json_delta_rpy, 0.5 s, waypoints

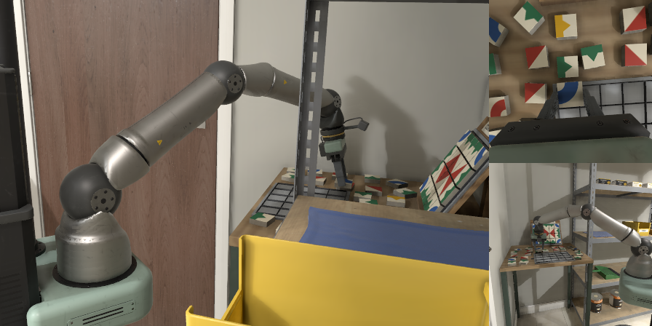R 755 -1 48, 17 -21 -96, -78 -62 0, 47. Base. Camera -231 -885 443, 56 78 -27, 82 -58 3

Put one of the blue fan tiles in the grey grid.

{"arm": {"position": {"x": -2.7, "y": 17.2, "z": -4.7}, "rotation": {"roll": 0.2, "pitch": 0.1, "yaw": -0.1}, "grip": 0.33}, "base": {"forward": -0.1, "left": 0.2, "turn_left": 0.0}}
